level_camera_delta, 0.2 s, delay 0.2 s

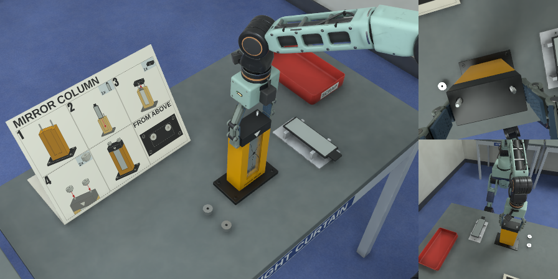R 99 926 842, 0 100 1, 74 -1 67, 96. Base. Camera 1128, 0 75 66, 100 0 0

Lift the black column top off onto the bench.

R500463499500500500490 B500500500
